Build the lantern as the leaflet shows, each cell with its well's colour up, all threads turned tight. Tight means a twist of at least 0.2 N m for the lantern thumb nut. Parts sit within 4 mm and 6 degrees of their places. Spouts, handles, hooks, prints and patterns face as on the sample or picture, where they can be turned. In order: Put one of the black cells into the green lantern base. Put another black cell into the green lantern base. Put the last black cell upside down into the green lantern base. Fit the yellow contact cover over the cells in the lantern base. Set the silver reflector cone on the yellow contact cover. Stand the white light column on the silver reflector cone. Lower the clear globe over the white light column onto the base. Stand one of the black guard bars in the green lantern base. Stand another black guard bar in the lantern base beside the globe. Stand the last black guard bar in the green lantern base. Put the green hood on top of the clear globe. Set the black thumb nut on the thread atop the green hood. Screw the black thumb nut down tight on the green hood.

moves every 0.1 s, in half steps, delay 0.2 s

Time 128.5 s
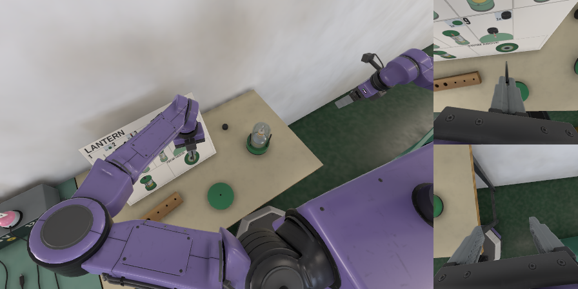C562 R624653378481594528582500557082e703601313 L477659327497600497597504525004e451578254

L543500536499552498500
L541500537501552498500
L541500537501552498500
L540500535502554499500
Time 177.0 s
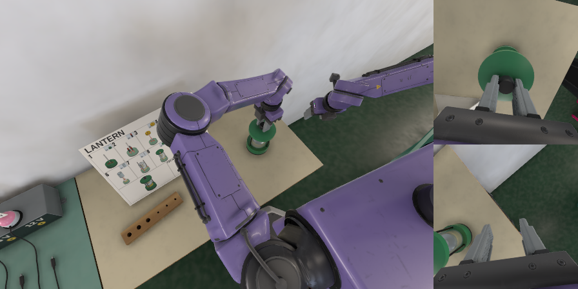C562 R594661365499594533600500503050e675586351 L544664355500600500543500410028e485579304

L502506499500652500500
L502506499500652500500
L502506499500652500500
L502506499500654500500
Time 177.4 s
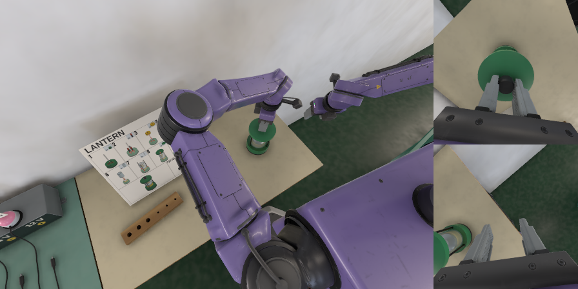C562 R594661365499594533600500503050e675586351 L544664355500600500463500407028e486578304

L502506499500654500500
L502504499500652500500
L500502500500644500500
L500502500500606500500
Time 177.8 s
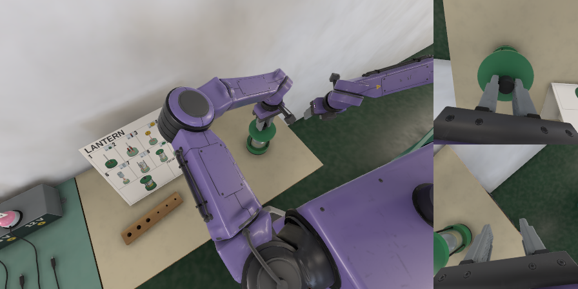C562 R594661365499594533600500503050e675586350 L544665356500600500407500464028e487576304

L500502500500562500500
hold
hold
hold
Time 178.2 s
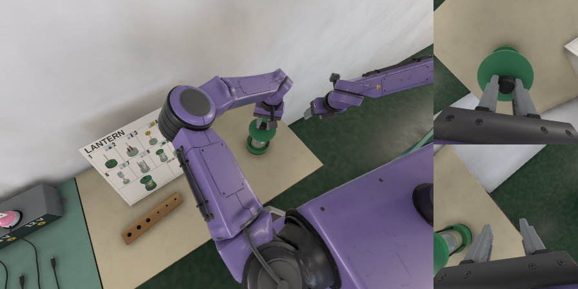C562 R594662365499594533600500503050e675586350 L544665356500600500403500526028e487576304

hold
L500502500500500500511
hold
hold
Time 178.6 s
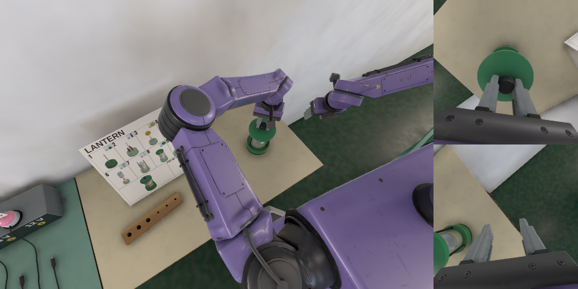C562 R594661365499594533600500503050e675586350 L544665356500600500405500530028e487576304

hold
L499500498500494500500
L499498498500456500500
L499498498500410500500
L500498500500374500500
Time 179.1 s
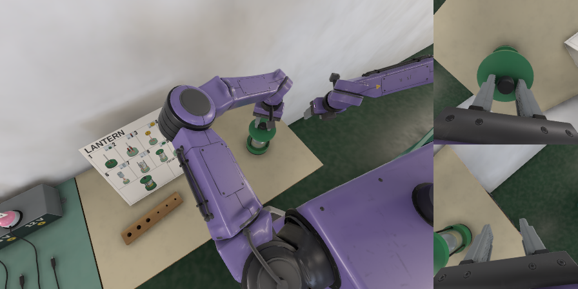C562 R594662366499594533600500503050e675586350 L544665356500600500404500529039e487576304

L500498500500356500500
L500498500500352500500
L500500500500348500500
L500500500500348500500
